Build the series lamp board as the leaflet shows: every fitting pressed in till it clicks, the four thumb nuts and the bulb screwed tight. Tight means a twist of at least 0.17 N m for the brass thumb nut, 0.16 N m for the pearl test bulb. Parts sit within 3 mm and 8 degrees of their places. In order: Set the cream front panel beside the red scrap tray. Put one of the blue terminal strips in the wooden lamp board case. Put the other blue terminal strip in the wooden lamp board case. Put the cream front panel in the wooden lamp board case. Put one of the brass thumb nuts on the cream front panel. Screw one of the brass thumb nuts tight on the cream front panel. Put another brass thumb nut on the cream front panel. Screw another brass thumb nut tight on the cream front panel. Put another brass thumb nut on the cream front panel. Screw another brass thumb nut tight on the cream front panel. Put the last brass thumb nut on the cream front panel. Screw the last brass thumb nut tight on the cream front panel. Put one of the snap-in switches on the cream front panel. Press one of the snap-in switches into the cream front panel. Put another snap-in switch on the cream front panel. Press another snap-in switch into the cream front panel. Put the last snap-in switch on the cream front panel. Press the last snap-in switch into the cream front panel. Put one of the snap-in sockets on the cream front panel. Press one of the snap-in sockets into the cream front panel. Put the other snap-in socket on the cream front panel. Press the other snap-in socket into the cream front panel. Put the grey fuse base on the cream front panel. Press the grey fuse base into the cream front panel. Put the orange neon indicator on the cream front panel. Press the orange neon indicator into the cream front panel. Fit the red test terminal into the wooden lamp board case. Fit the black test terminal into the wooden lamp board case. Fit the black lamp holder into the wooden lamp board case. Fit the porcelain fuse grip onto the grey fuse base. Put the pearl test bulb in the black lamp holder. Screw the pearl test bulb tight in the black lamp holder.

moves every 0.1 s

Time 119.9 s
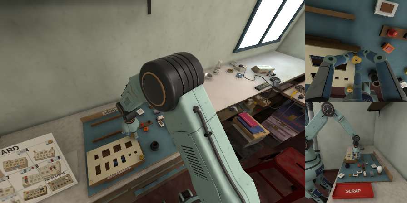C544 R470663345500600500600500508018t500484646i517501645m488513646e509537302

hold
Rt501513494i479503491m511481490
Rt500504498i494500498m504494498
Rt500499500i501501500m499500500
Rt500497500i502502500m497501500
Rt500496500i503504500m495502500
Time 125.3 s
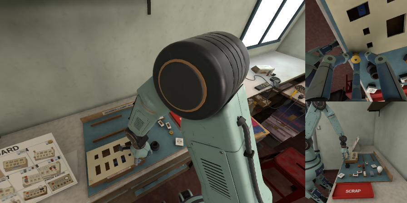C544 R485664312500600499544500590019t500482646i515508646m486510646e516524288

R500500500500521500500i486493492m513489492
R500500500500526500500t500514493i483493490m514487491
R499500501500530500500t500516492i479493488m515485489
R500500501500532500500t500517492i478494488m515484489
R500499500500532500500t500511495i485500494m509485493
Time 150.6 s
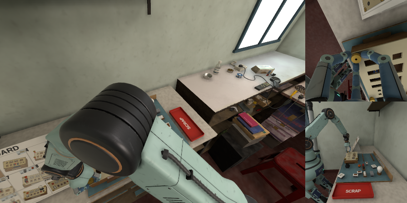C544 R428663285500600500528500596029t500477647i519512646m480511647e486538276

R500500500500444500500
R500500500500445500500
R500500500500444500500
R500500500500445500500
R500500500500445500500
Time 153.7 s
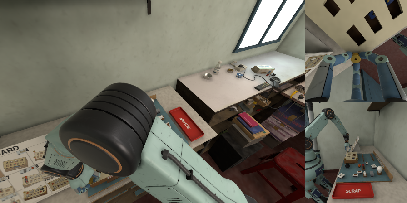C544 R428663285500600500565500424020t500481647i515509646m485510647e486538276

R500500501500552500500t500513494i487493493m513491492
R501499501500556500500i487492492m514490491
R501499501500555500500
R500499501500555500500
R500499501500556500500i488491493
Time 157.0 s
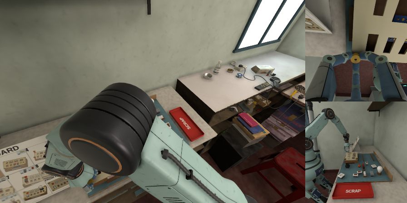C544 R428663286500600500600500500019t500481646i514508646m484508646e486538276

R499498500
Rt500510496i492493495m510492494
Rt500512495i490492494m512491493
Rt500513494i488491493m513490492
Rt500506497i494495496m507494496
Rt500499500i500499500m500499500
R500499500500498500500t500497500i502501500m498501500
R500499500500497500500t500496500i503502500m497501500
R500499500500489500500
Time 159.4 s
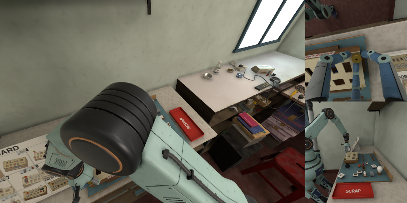C544 R428663285500600500401500516031t500476646i520512646m480511646e486538276

R499500500500445500500
R500500499500445500500
R501500499500445500500
R500500500501444500500
R500500500501444500500
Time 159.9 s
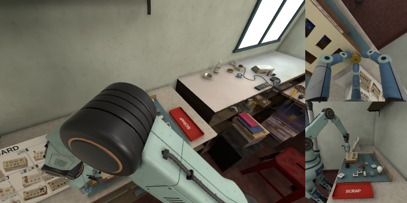C544 R428663285500600500438500422031t500476646i520512646m480511646e486538276

R500500500500445500500
R500500500500445500500
R500500500500444500500
R500500500500445500500
R500500500500445500500
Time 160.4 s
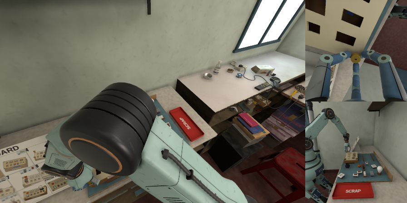C544 R428663285500600500537500407031t500476646i520512646m480511646e486538276

R500500500500447500500
R500500500500453500500
R500500500500466500500
R500500500500484500500
hold
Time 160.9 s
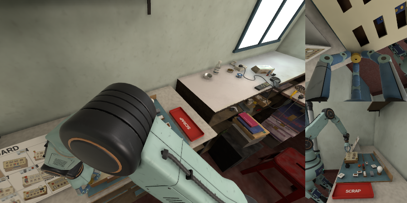C544 R428663285500600500584499445031t500476646i520512646m480511646e486538276

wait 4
R501501500
hold
hold
hold
R500500500500501500500t500505500i496498500m504498500
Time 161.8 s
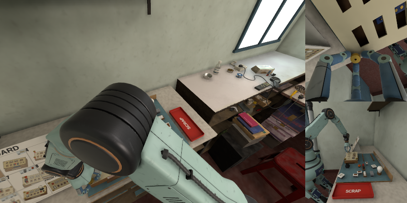C544 R428663285500600500583499445031t500476646i520512646m480511646e486538276

hold
R500500500500502500500t500505500i496498500m504498500
R500500500500505500500t500499500i496497500m504498500
R500500499500517500500t500499500i496497500m504498500
R500500500501530500500t500504498i496498498m503498498
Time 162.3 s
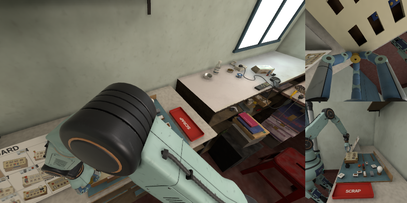C544 R428663285500600500571500430021t500479647i515508647m485509647e486538276

R500500500501542500500t500512495i489494493m511493493
R500500500500549500500t500518492i482490488m518488488
R500500501500552500500t500518492i481489488m519487488
R500499501500553500500
R500499500500553500500m519486488
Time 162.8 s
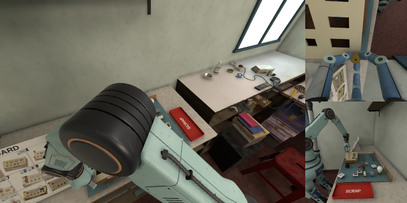C544 R428663285500600500485500401017t500482646i513509645m486510646e486538276

R501499501500553500500
R501499501500553500500i483488489
R501500501500553500500
R501500500500553500500
R501499500500553500500
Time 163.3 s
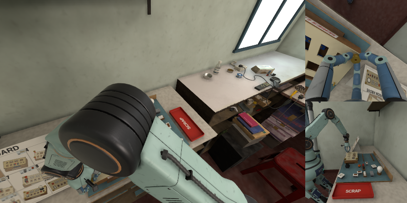C544 R428663285500600500409500460017t500483646i513509645m486511646e486538276

R501499501500553500500
R501499501500553500500
R501500501500553500500i482488488m517485487
R501500500500553500500
R501499500500553500500
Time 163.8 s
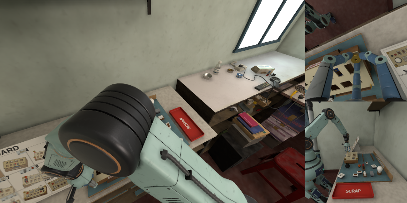C544 R428663285501600500417500556017t500482646i514508646m487510645e486538276

R501499500500553501500
R501499500500553501500
R501499500500552500500i481490488m516484488
R500499500500548500500
R500499500500542500500
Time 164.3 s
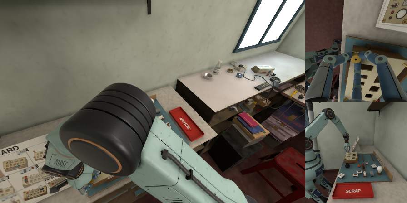C544 R428663285500600500497500600018t500482646i515507646m489512645e486538276

R500499500500536500500t500517491i479492488m514482489
R499499500501532500500
R500499500501530500500i477495488m512479489
R501499499500530500500i479498489m512478488
R501499499500530500500i478500489m512476487
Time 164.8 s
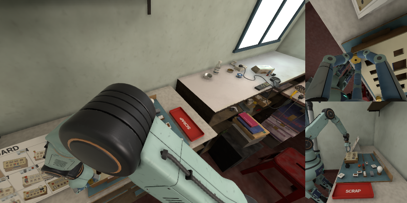C544 R428663285500600500554500584017t500483646i516502645m489513646e486538276

R501499500500530500500
R501499500500530500500i476503490m511476488
R501499500500528500500i476505490
R501499500500517500500
Ri475507489m510474487
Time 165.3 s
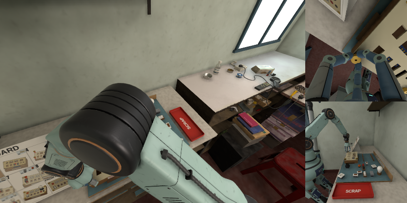C544 R428663285501600500584500555017t500483646i516501645m489513646e486538276

R501499500501502500500
hold
R501499500500501500500
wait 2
Rt501512494i481503492m511481490
Rt500504498i494500498m504494498
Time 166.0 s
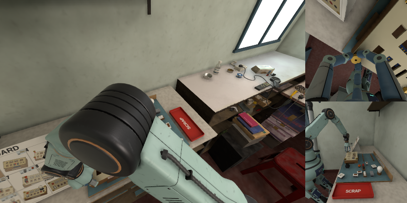C544 R428663285501600500584499554017t500483646i516501645m488513646e486538276

Rt500499500i501501500m499500500
Rt500497500i502503500m497501500
Rt500496500i503504500m495501500
R500500500
hold
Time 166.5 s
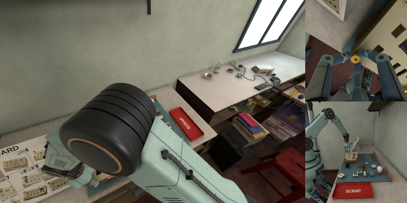C544 R428663285501600500584499554026t500478646i520504645m485515646e486538276

Ri501504500m497499500
Ri501505501m497498501
Rt500499500i500506501
Rm498498501
Ri500503501
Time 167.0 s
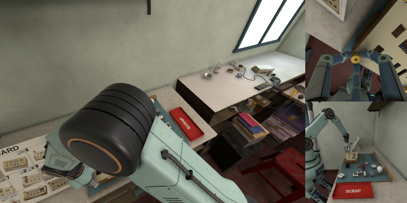C544 R428663285501600500584499554029t500477646i520510646m481513647e486538276

R500499500m499499500
R500497500
R500494500
R500490500
R500489500
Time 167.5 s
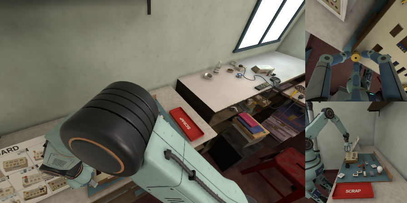C544 R428661285501600500584499554030t500477646i520512647m480512647e487537275

R500493500
hold
hold
R504497513500504500500t500497501i502501500m498501500
R508494527501508501500
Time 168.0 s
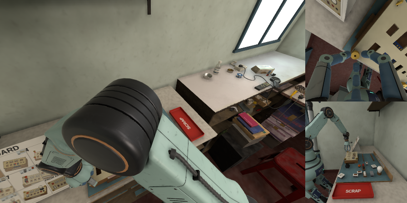C544 R429658288501600501586499552031t500476646i521512647m480512647e489535276

R513495542502512501500
R516497552502516501500
R517498556502517502500
R518498557503517502500
R518499556503517501500
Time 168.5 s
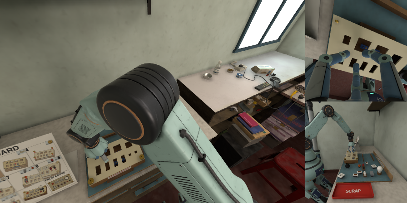C544 R437657315498600504597501526035t500474647i522513647m478513647e495535286

R517500556503517502500
R517501556502517502500
R517500556502517502500
R518501557503517502500
R518501557503517503500
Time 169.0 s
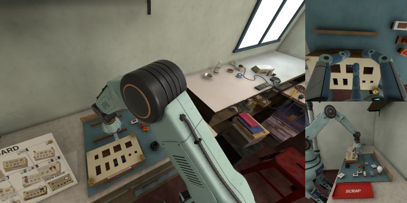C544 R447657346496600508600504493035t500474647i522513647m478513647e500539299

R517501556502517503500
R517502556502517503500
R518503557503517503500
R518503557502517503500
R517502556502517503500
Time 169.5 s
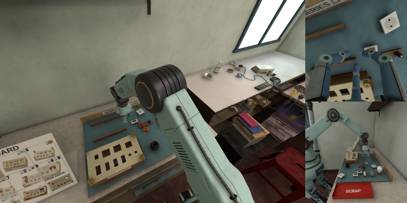C544 R456658377494599512592510462035t500474647i522513647m478513647e505549312

R517503556502517503500
R518504557502517504500
R518505556502517504500
R516505554502516504500
R515507551502515504500
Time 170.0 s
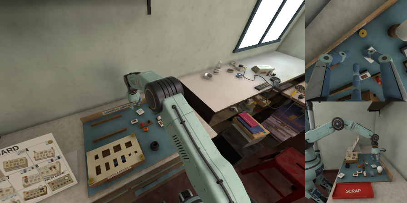C544 R466660408492598517574517435035t500474647i522513647m478513647e509568326

R512509541502512503500
R508510529502509502500
R504513515
R501515504
R499510500
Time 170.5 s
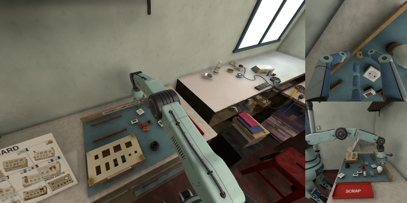C544 R470666421492598519564520426035t500474647i522513647m478513647e510585333

hold
R500500500
hold
Rt500491500i501501500m499500500
Rt500490500
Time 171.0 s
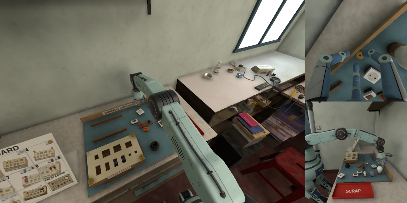C544 R470667421492598520564520426037t500472647i522513647m478513647e510585333

Rt500490500
Rt500490500
hold
hold
hold
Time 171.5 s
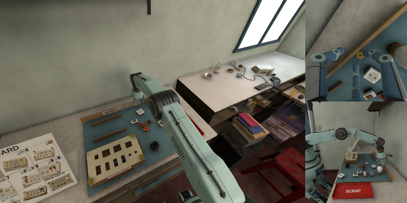C544 R470667421492598520564521426048t500457647i523513647m477513647e510585333

hold
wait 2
R500506500500501500500
R500512501
R500515501
R500515500500500501500
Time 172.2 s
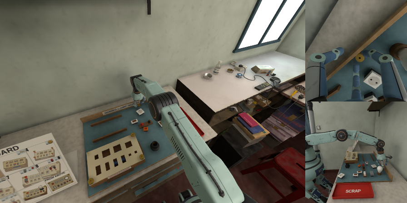C544 R470672422492598520563520425048t500457647i523513647m477513647e510588333

R500512500
R500507500
R500504500
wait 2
Rm499501500
Ri496498501m504498501
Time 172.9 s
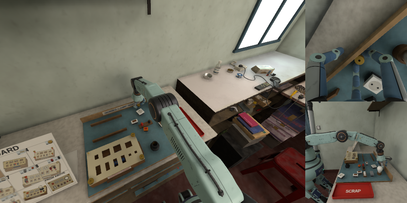C544 R470675422491598520563521426048t500457647i523513647m477513647e510590333

hold
hold
Ri496498501m504498501
Ri496498501m504498501
hold
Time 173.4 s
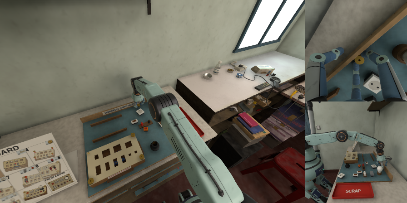C544 R470674422491598520563521425041t500457647i519511649m481511649e510590334

R500501500i496498500m504498500
Ri496498500m504498500
Ri496498500m504499500
Ri495498500
Ri495498499m505499500
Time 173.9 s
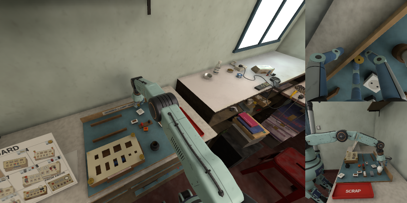C544 R470674422491598520563521425040t500457647i518510651m482510650e510589334

hold
Rm506499499
hold
R500500501i494499499m504499499
R500490501
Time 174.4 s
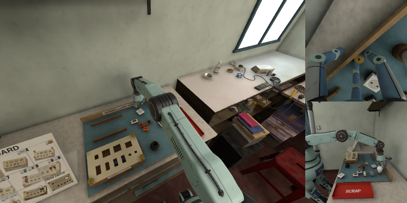C544 R470674421491598520563521425039t500457647i518509651m482510651e510589333

R499479499500497499500
R495473491501485497500i495500499
R490474483503471494500
R486479476504460492500
R484485473504453490500
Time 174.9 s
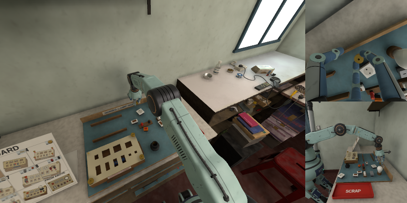C544 R466662415491598520588517456039t500457647i518509651m482510651e509574329

R483489471504450489500i495500498m505498499
R484491471504451490500
R483492471504450490500
R483493472504451490500
R483495471504450490500
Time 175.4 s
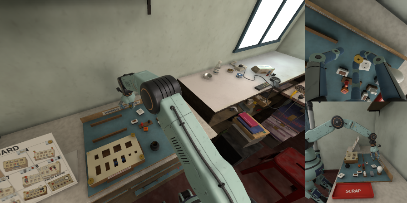C544 R457657399491598520588498548039t500457647i517509651m482509651e505561320

R484495471504450490500
R484495471504450490500
R483495471504450490500
R483496472504450490500
R483497472504450490500
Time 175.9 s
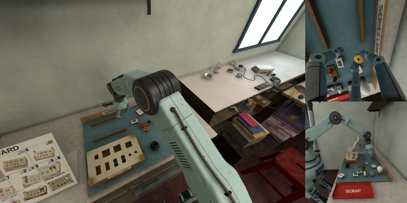C544 R447655383491598520509481598039t500457647i517509651m482509651e501552312

R484497472504451490500
R483497471505450490500
R483498471505450490500
R484498471504451489500
R484498471504451489500
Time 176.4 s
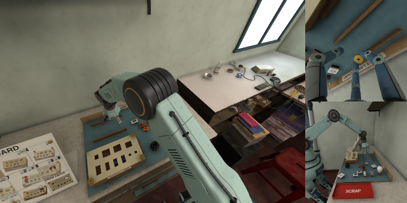C544 R439653367492598520424481562039t500457647i517509651m482509651e498547305

R483498471504450490500
R483498472504451490500
R483499472504450490500
R483499471504450489500
R483499471504450490500
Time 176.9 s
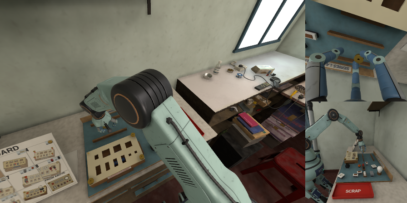C544 R429653352492598520404498472039t500457647i517509651m482509651e494544297

R483499471504450490500
R484500471504450490500
R484500471504450490500
R483500471504450490500
R483500471505450490500
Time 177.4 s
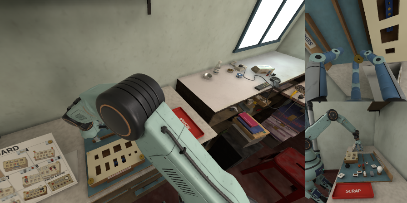C544 R420652336492598520469516406039t500457647i517509651m482509651e489543291

R483501472505450490500
R484502472504452490500
R485503474503456491500
R488505479503464493500
R492506486502475495500
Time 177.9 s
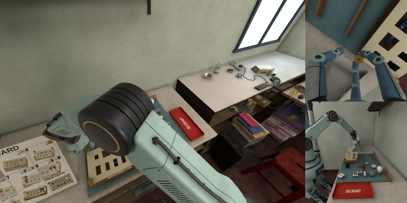C544 R412654322492598520552521417039t500457647i517509651m482509651e484544285

R496507493501487498500
R499507498
R501504500500499500500
hold
R500500500
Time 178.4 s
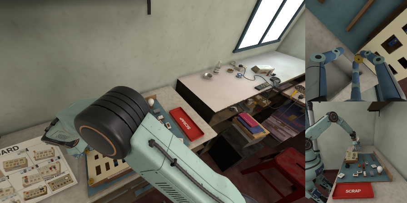C544 R411656320491598520562521425039t500457647i517509651m482509651e483546284

hold
R500501500
R501502500
R502503500
R501504500
R500504500
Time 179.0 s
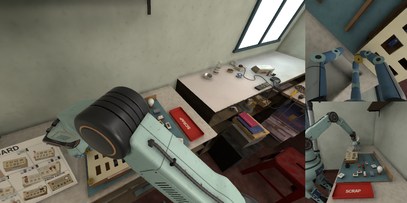C544 R411658320492598520562521425039t500457647i517509651m482509651e482546284

R500504500
R500504500
hold
hold
R500500500
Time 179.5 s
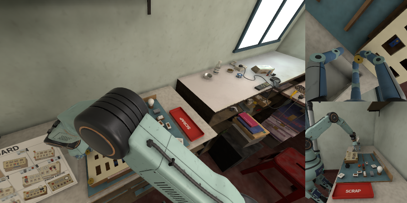C544 R411659320491598520562521425039t500457647i517509651m481509651e482547284

R500502500
R500503500
R500503500
R500503500
hold
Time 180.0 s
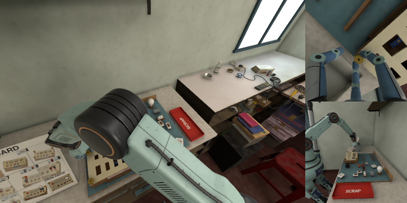C544 R411661320491598520562521425039t500457647i517510651m481509651e481548285

R500501500
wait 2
Ri497499499m504499499
Ri499500500m501500500
Rt500499500i501501500m499501500
Rt500502500
Rt500505500
R501501500498503499500t500508500
R501501499496506499500t500509500
R500501499496506500500t500510500
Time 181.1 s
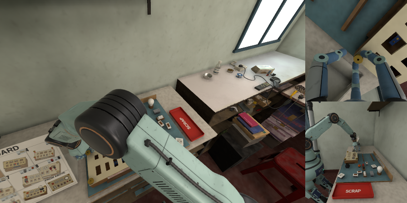C544 R411661319493598517558518421035t500466647i518511651m480509651e481548285

R500501499496506500500t500509500
R501501499496507499500
R500501500496507499500i499500500
R500501500496506499500
R500501499496506499500
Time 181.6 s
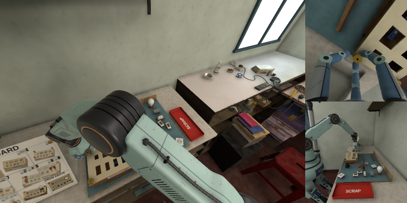C544 R412662319496599510548511413031t500474647i519511651m480510651e480550287

R501501499495507499500
R501501500495507499500i498500499
R501501500496506499500
R500501499496506499500
R500501499496507498500
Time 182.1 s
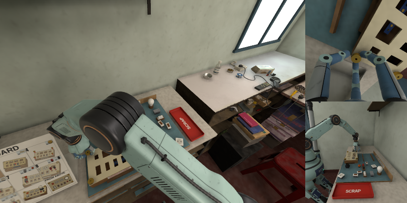C544 R412662318499600502537502407029t500474647i517510650m480510651e480553289

R501501499497506498500i507503498m495503497
Ri509505497m493505496
R500500500499501500500i507504498m495504497
Ri503502498m498502498
Ri500500499m501501499
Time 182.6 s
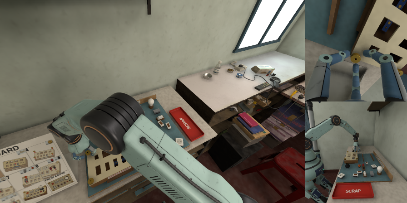C544 R412662318501600500533499406039t500474647i524514647m475513647e479554289

Rt500507499i493496499m508496499
Ri490494500m511494500
Rt500506500m505497500
R500501500500501500500t500505500i495497500m505497500
R500501500500502500500t500502499i498499498m504498498
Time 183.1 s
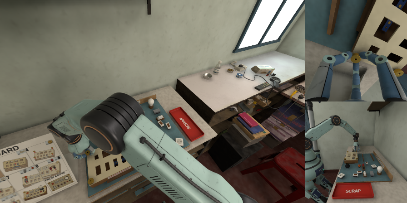C544 R412663318500600500532500405021t500480647i515509647m484509647e479554289

R500500500500502500500t500505497i494496496m508495496
R500500500500505500500t500509495i490494493m512493493
R501501500500517500500i490494495m511494494
R501501501501531500500
R501500501501544500500i490495495m511494494
